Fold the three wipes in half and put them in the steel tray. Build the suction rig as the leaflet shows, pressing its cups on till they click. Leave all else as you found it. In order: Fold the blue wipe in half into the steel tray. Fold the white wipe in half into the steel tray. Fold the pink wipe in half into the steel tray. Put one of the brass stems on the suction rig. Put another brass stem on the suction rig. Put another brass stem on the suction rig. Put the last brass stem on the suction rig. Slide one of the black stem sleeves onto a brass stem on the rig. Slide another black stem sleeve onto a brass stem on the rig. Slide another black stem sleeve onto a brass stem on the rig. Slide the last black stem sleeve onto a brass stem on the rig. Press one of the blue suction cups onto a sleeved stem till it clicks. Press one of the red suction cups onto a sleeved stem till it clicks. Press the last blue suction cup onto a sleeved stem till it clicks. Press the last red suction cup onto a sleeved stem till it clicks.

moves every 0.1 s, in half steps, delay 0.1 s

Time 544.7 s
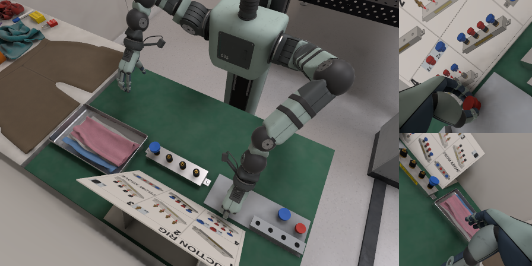C558 R439654404500600500450500414081t512489603i518588605m504590605r489590602e432600488 L521691302500600500550500587019t513477604i520445604m505445605r492466550e581604359

Li499506499m500506498r500499498
hold
hold
hold
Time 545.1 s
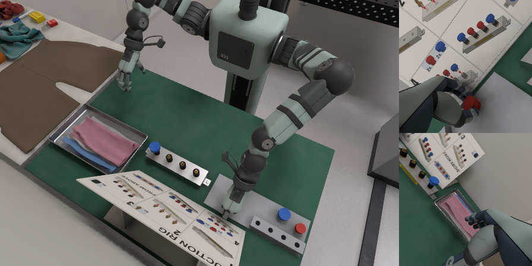C558 R439654404500600500450500414081t512489603i518588605m504590605r489590602e432600488 L521691302500600500550500587019t512476604i520445605m505445605r492465548e581604359

Lr499499499
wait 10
L501486503
L499470504
L491454511
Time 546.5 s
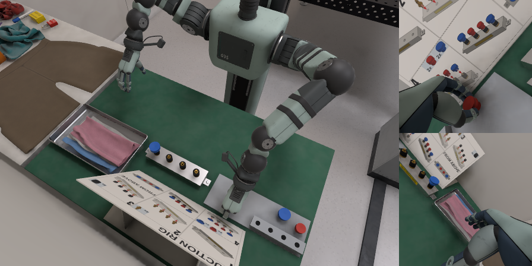C558 R439654404500600500450500414081t512489603i518588605m504590605r489590602e432600488 L521690302500600500550500587019t512476604i520445605m505445605r491464547e581604359

L481448518
L474454529
L469466537
L468474546503500499500
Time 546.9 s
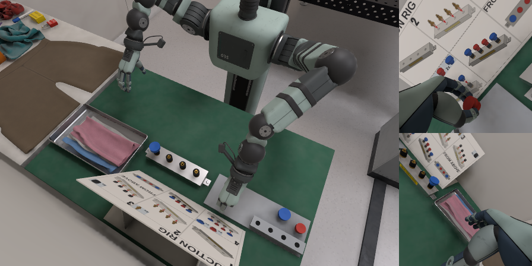C558 R439654404500600500450500414081t512489603i518588605m504590605r489590602e432600488 L517681306500600500550500587019t512476604i520445605m505445605r491464547e580598363

L465478554e481484514
L464480555
L461484556
L457490551
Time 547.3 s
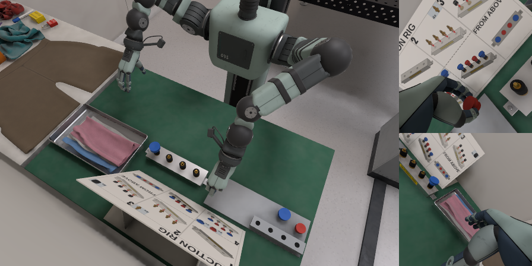C558 R438654404500600500450500414081t512489603i518588605m504590605r489590602e432600488 L509676316500600501550499587019t512476604i520445605m505445605r491464547e576594366

L454494544
L452498540
L450498539
L449498538
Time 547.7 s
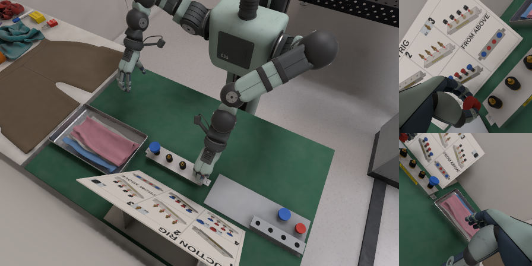C558 R438654404500600500450500414081t512489603i518588605m504590605r489590602e432600488 L498675326500600501550499587019t512476604i520445605m505445605r491464547e568592370

L447498537
L447500537
L447500537
L448498535
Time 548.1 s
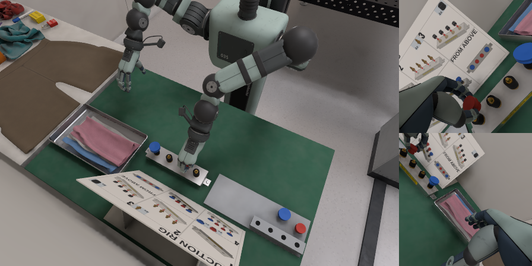C558 R438654404500600500450500414081t512489603i518588605m504590605r489590602e432600488 L487675334500600501550499587021t512478604i520445605m505444605r491464547e557593374

L451498535
L456502531
L462506525
L474506519
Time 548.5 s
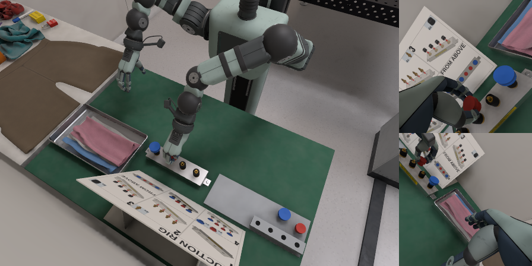C558 R438654404500600500450500414081t512489603i518588605m504590605r489590602e432600488 L475675341501600501550499587023t512479604i520444605m505444605r491464547e547595379

L482506512
L493504507
hold
hold
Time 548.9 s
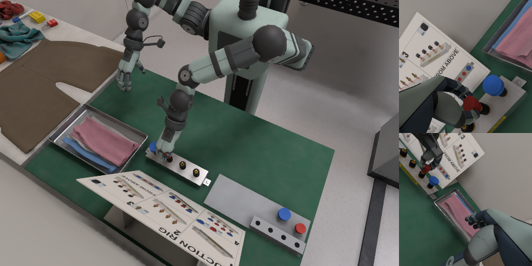C558 R438654404500600500450500414081t512489603i518588605m504590605r489590602e432600488 L470676344501600501550499587023t512479604i520444605m505443605r491464547e543597381

hold
hold
L503498499
L504498498
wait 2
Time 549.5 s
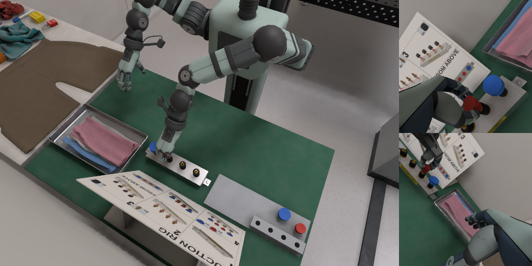C558 R438654404500600500450500414081t512489603i518588605m504590605r489590602e432600488 L470676344500600501550499587023t512479604i520444605m505443605r491464547e543597381

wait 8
Lt502485496
hold
hold
hold
hold
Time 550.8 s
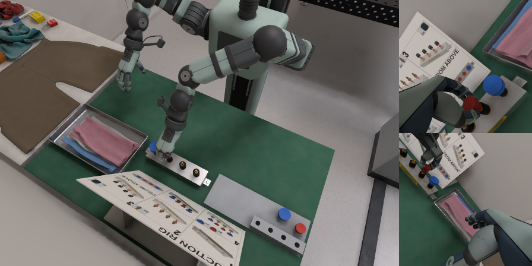C558 R438654404500600500450500414081t512489603i518588605m504590605r489590602e432600488 L470676344500600501550499587023t512479604i520444605m505443605r491464547e543597381

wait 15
L504500501497500501500
L504500501494500501500
L504500501494500501500
L503502502496500502500
L503504502e500508493
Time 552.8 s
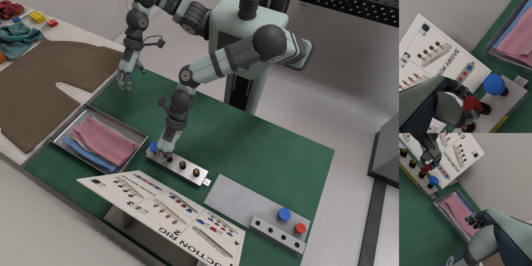C558 R438654404500600500450500414081t512489603i518588605m504590605r489590602e432600488 L471677343500600498550502587023t512479604i520444605m505443605r491464547e543596381

L502504501
L503504499
L503504499
L503506502
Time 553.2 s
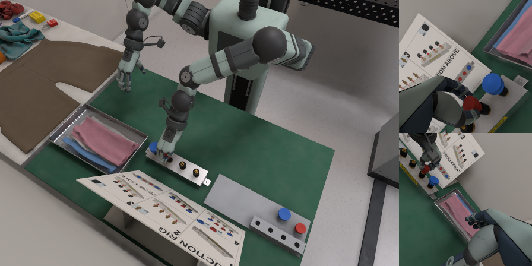C558 R438654404500600500450500414081t512489603i518588605m504590605r489590602e432600488 L471678343499600497550503587023t513479604i520444605m505444605r491464547e543597380

L503504502
L502504501
L503504499
L503504499
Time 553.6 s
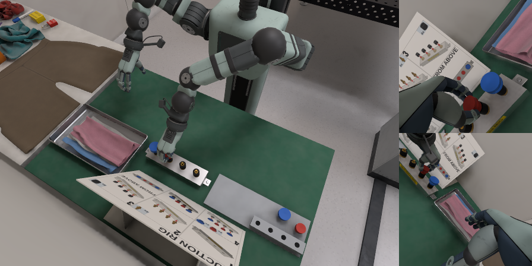C558 R438654404500600500450500414081t512489603i518588605m504590605r489590602e432600488 L471679343499600497550503587023t513479604i520444605m505444605r491464547e543598380

L504504501
L503504502
hold
L503498499
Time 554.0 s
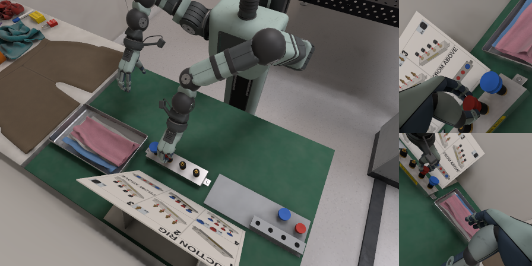C558 R438654404500600500450500414081t512489603i518588605m504590605r489590602e432600488 L471679343499600497550503587023t513479604i520444605m505443605r491464547e543598380

hold
hold
L503500502
hold
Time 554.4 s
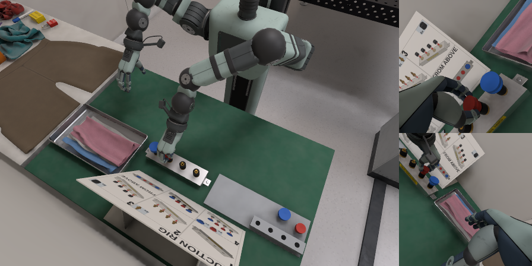C558 R438654404500600500450500414081t512489603i518588605m504590605r489590602e432600488 L471679343499600497550503587023t513479604i520444605m505443605r491464547e543598380

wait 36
L502502501t502478493i498511496m500510496r500500501
L503508499t504467486i498517493m499516493
L503512499t504465485i498518493m499517493
L503514499t504465484
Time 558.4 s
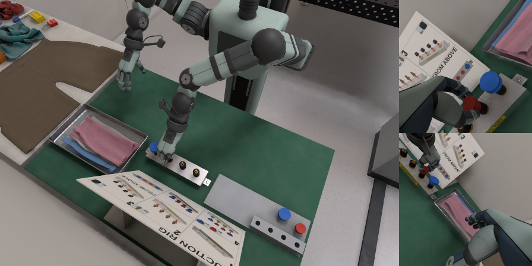C558 R439654404500600500450500414081t512489603i518588605m504590605r489590602e432600488 L471680343499600497550503587022t512479604i520445605m505444605r491464547e542598380

L503516499t504465484r500500499
hold
L503518499
hold
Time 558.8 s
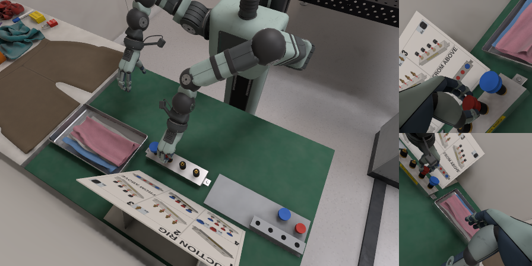C558 R439654405500600500450500414081t512489603i518588605m504590605r489590602e432600488 L471680343499600497550504587021t512478604i521445605m504444605r491464547e542599379

hold
Lt504466486m500516494
L503518499
hold
Lt504467486i496515495
hold
Lt504468487i497514496m500515494
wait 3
Lt504469487m499514494
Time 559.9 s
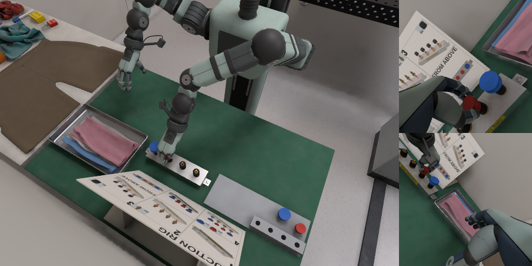C558 R439654405500600500450500414081t512489603i518588605m504590605r489590602e432600488 L471680343499600497550504587022t512479604i520445605m505444605r491464547e542599379

Lt504470488
Li497514495
hold
Lt504468487
hold
Lt504466486i498516495m499515494
hold
Lt504466485m499516493
hold
Lt505467486i498515495m500515494
hold
hold
hold
hold
Lt504468487i497514495
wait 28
L503514499
L503512499
L503508499
L504504501
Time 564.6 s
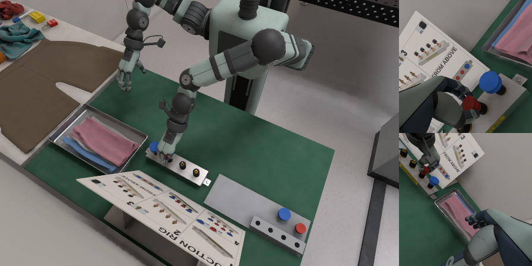C558 R439654405500600500450500414081t512489603i518588605m504590605r489590602e432600488 L471680343499600497550503587021t512479604i520445605m505444605r491464547e542599379

L504500501
L503498499
L503496499
L504494501
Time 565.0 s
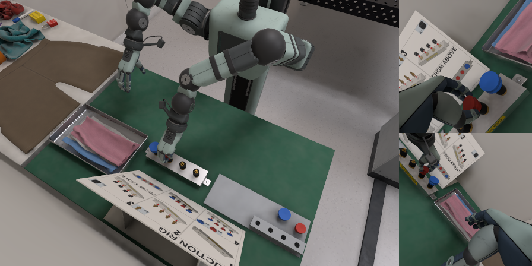C558 R438654404500600500450500414081t512489603i518588605m504590605r489590602e432600488 L471680343499600497550503587022t512479604i520445605m505444605r491464547e542598380

hold
L502494501
hold
hold
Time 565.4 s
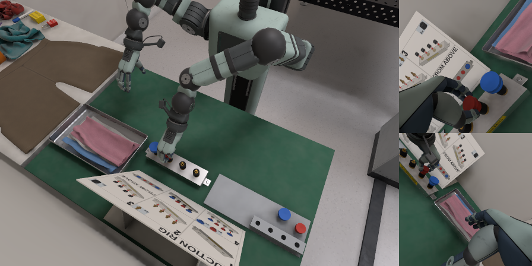C558 R438654404500600500450500414081t512489603i518588605m504590605r489590602e432600488 L471679343499600497550503587022t512479604i520445605m505444605r491464547e543598380

hold
hold
Lt504469487
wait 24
L504500501
L504502501
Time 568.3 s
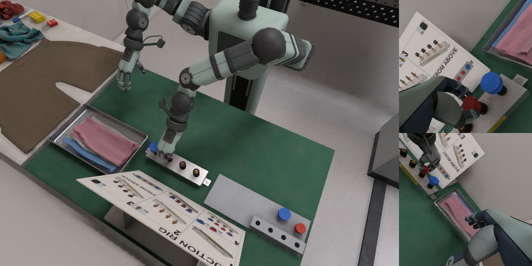C558 R438654404500600500450500414081t512489603i518588605m504590605r489590602e432600488 L471679343499600497550503587022t512479604i520445605m505444605r491464547e543598380

L503504499
hold
hold
hold
hold
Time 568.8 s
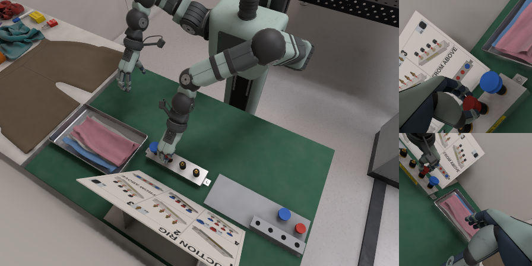C558 R438654404500600500450500414081t512489603i518588605m504590605r489590602e432600488 L471680343499600497550503587022t512479604i520445605m505444605r491464547e542598380

hold
Lt503475491i498512496m500513494
Lt501490498i499504499m500505498
Lt500501500i500499500m500499500
hold
Li500499500m500499500
Lt500500499i500499500m500499500
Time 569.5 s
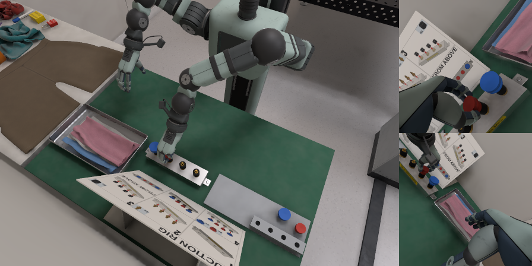C558 R438654404500600500450500414081t512489603i518588605m504590605r489590602e432600488 L471680343499600497550503587026t512481604i521443605m505443605r491464547e542598380

Lt500502500i500497500m500497500
Lt500506500i500493500m500493500r500501502
Lt500509500i500491500m500491500r500501504
Lt500509500i500489500m500489500r500500505
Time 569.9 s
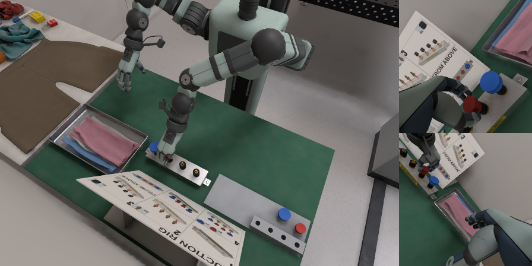C558 R438654404500600500450500414081t512489603i518588605m504590605r489590602e432600488 L471680343499600497550503587033t512484604i521439605m505438605r491465547e542598380

Lm501493500r500501505
Li499496500r500501505
hold
Lt501501500
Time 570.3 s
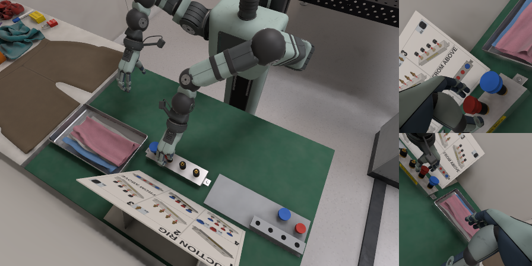C558 R438654404500600500450500414081t512489603i518588605m504590605r489590602e432600488 L471680343499600497550503587049t512492604i520430605m505430605r491466554e542598380

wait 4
L503498502
L504486501
L509474497
L531472485503500499500
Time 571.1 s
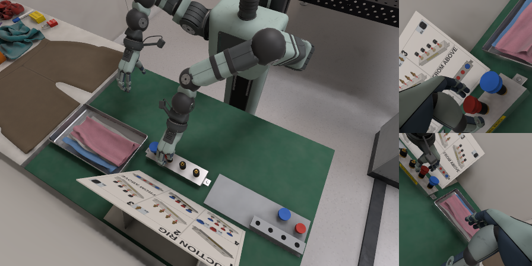C558 R438654404500600500450500414081t512489603i518588605m504590605r489590602e432600488 L471679343499600497550503587050t513492604i520430605m506430605r491466555e543598380

L555480471506500499500
L567490463
L567496463
L568500466
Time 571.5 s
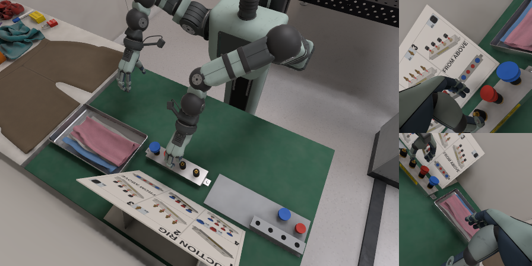C558 R438654404500600500450500414081t512489603i518588605m504590605r489590602e432600488 L480675338500600500550500587050t513492604i520430605m506430605r491466555e552594376

L570502467
L571502468
L571504468
L572504466
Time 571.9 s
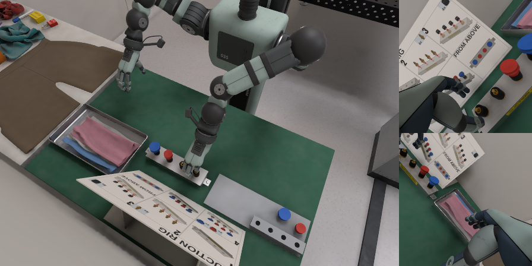C558 R438654404500600500450500414081t512489603i518588605m504590605r489590602e432600488 L495675331500600500550500587050t513492604i520430605m506430605r491466555e564591372

L572504466
L570504467e560508482
L572502466e560510485
L574502467e560508489
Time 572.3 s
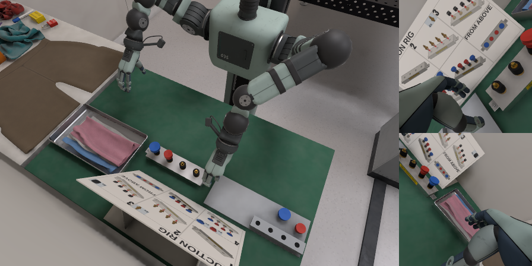C558 R438654404500600500450500414081t512489603i518588605m504590605r489590602e432600488 L510676324500600500550501587050t513492604i520430605m506430605r491466555e578592368

L574502467e559510491
L575502466498500499500e559512493
L577504467
L575502466
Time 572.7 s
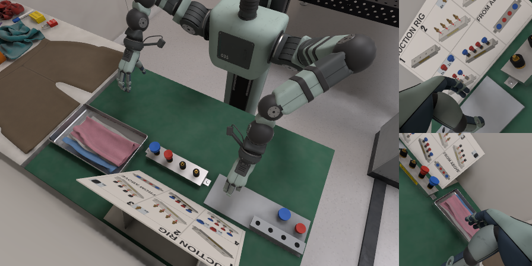C558 R439654404500600500450500414081t512489603i518588605m504590605r489590602e432600488 L526677316500600499550501587050t513492604i520430605m506430605r491466555e592593367

L574502467
L572502466
L571504468
L569506468
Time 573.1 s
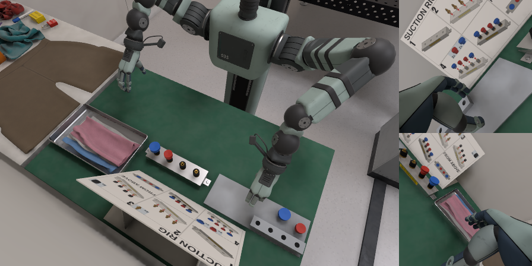C558 R439654404500600500450500414081t512489603i518588605m504590605r489590602e432600488 L542678309500600499550501587050t513492604i520430605m506430605r491466555e604597367

L565506471
L562508471
L555510474
L545516475
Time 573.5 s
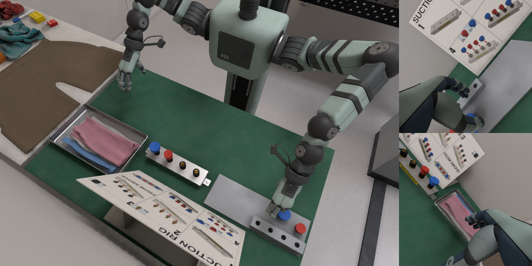C558 R439654404500600500450500414081t512489603i518588605m504590605r489590602e432600488 L556680302500600499550501587050t513492604i520430605m506430605r491466555e613600368

L536522478
L526526486e508524488
L517524492e505520489
L508514495e500512493
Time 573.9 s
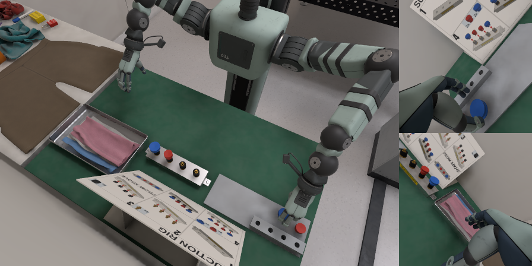C558 R439654404500600500450500414081t512489603i518588605m504590605r489590602e432600488 L564684297500600499550501587050t513492604i520430605m506430605r491466555e617605367

L503502499500500500500
hold
hold
hold
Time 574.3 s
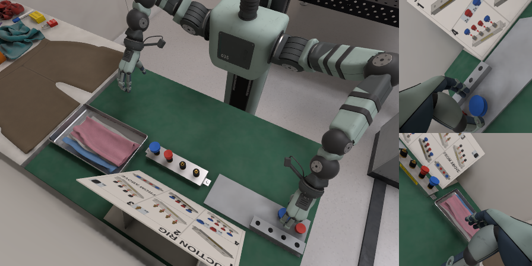C558 R439654404500600500450500414081t512489603i518588605m504590605r489590602e432600488 L565686296500600499550501587050t513492604i520430605m506430605r491466555e617606367

hold
L498498503
hold
L498500503
hold
L501498503
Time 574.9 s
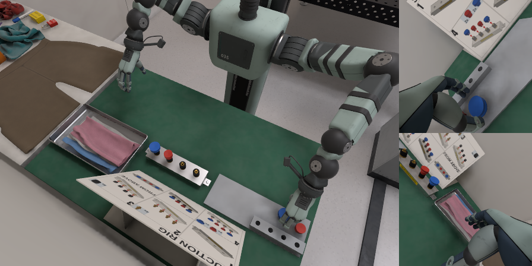C558 R439654404500600500450500414081t512489603i518588605m504590605r489590602e432600488 L565686296500600499550501587050t513492604i520430605m506430605r491466555e617606367

hold
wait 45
Lt500499500
L499502502t500497500i500501500m500501500
L499506502t500492500i500503500m500504500
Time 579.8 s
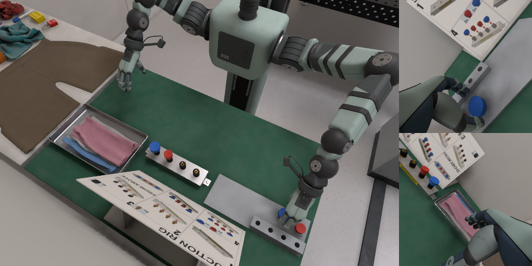C558 R439654404500600500450500414081t512489603i518588605m504590605r489590602e432600488 L565686296500600499550501587050t513492604i520430605m506430605r491466555e617606367

L500510500t500498500i500501500m500501500
L502512501501500498500i500501500m500501500
L502514501t500503500
L501512503
